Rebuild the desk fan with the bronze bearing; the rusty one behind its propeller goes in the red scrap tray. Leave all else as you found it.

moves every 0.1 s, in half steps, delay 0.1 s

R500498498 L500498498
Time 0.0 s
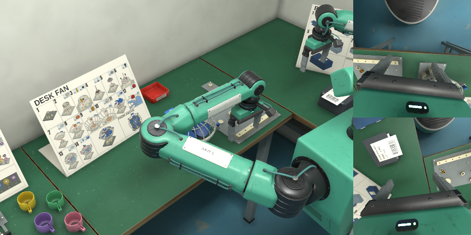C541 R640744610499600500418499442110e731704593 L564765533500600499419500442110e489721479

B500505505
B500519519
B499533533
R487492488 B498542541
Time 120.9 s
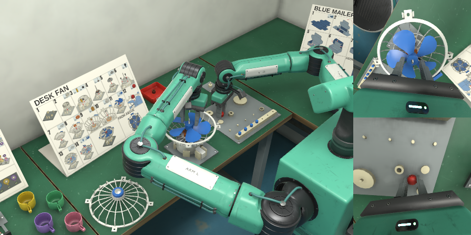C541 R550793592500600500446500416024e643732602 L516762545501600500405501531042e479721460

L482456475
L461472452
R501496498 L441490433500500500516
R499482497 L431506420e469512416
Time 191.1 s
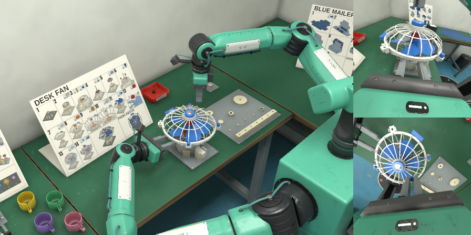C541 R521742553500600500505500600010e609697582 L500770530573525564566500425031e472758402

R399512478
R405530479
R415546481
R439558486
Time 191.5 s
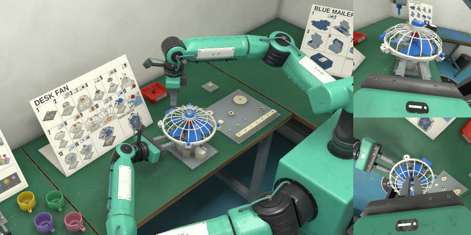C541 R498745548500600499505501600010e589700567 L500770530573525564566500425031e472758402

R464560492
R486548498
R497532501
R504514502
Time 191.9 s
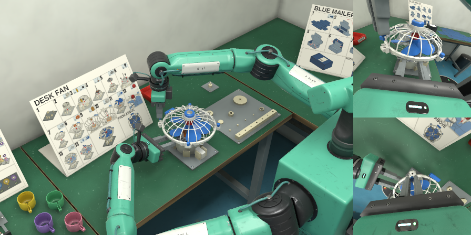C541 R488757546500600500505500600010e581708560 L499770530573525564566500425031e472758402

R504504500
hold
hold
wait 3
R506498502
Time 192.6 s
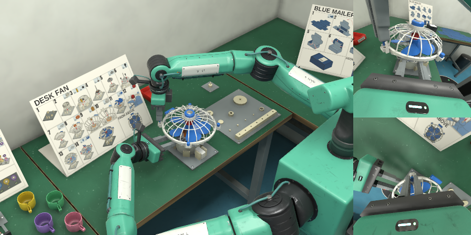C541 R488759546499600500505500600010e581709561 L500770530573525564566500425031e472758402

hold
hold
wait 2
R504500500
R504502500
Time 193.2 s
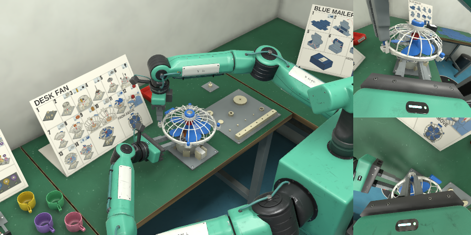C541 R488759546499600500505500600010e581709561 L500770530573525564566500425031e472758402

R504506500
R504508500
R504510500
R504510500
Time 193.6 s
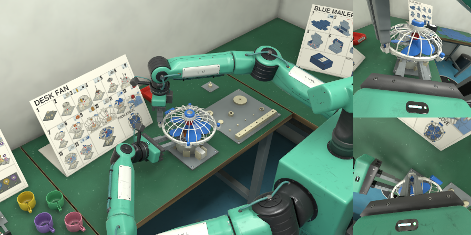C541 R488761546499600500505500600011e581709562 L500770530573525564566499425031e472758402

R502510501
R502512501
R502514501
R502516501
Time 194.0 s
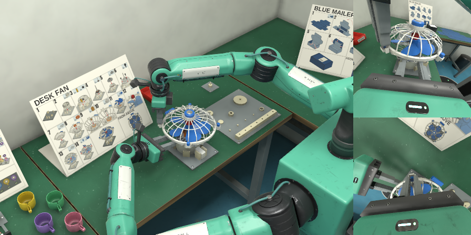C541 R488762546499600500505500600010e581710562 L500770530573525564566499425031e472758402

R502518501
R502522501
hold
hold
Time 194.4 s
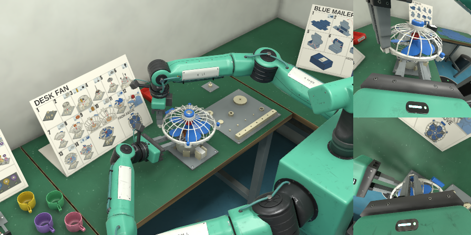C541 R488763546499600500505500600010e581711562 L499771530573525564566498425031e472758402

R504510502
R504506502 L504496500503502503513
R504502502
R504500502500500500512
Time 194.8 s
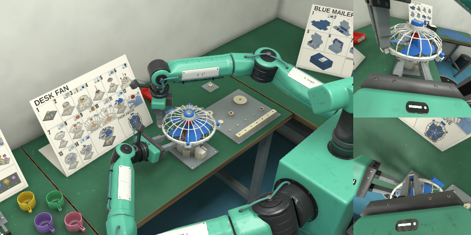C541 R488763546499600500505500600010e581711562 L500770530573525564566499425044e472758402

hold
L502498501500500500500
hold
R503494499
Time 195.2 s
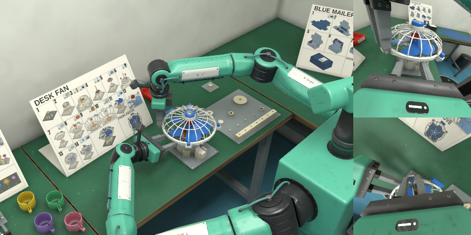C541 R488764546500600500505500600022e581711562 L500770530573525564566500425044e472758402

R504480500
R506464500 L501498498
R520446508e512468503 L493496491
R538436518 L482490480
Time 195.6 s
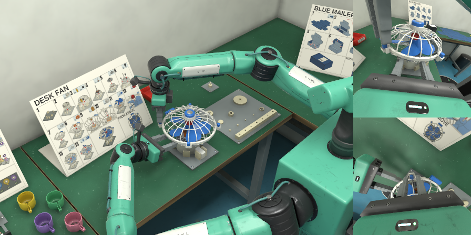C541 R489759547499600500505500600022e581709562 L499770530573525564566500425044e472758402

R562444529 L471476471
R581460539 L464462466
R592468546 L459442464
R592472546 L459428462e497466481
